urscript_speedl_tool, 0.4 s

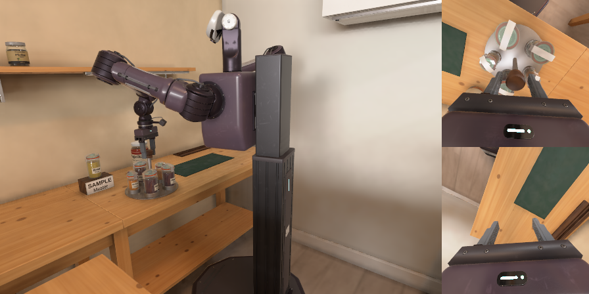R 60 259 1626, 0 100 0, -99 0 12, 73. L -337 326 1181, 1 100 -2, -36 -1 -93, 56. Base. Camera 494, -1 25 97, 100 3 0

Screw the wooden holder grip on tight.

speedl(in_tool([0.000, 0.000, 0.000, 0.00, 0.00, 0.00]), a=5) # right
rq_move(86) # right
speedl(in_tool([0.001, 0.000, -0.001, 0.02, 0.02, -2.10]), a=5) # left
rq_move(126) # left
set_base([0.000, 0.000, 0.000])
